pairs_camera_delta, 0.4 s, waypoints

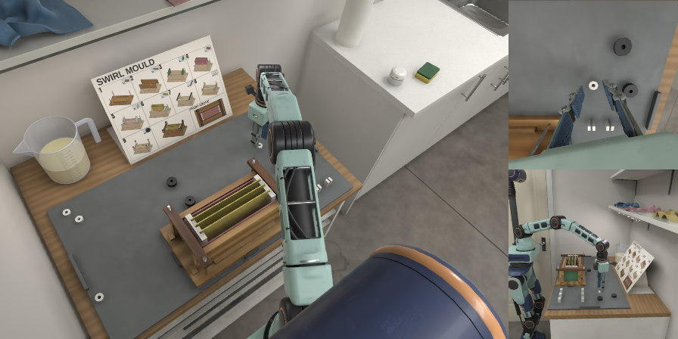R 21 -108 1300, -7 57 82, 61 -62 49, 44. Base. Camera 1052, 8 -57 -82

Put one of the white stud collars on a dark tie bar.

position x=-1 y=+12 z=+16 rotation rx=+0.3 ry=-0.2 rz=+0.2 | base forward=+0 left=+0 turn_left=+0.0
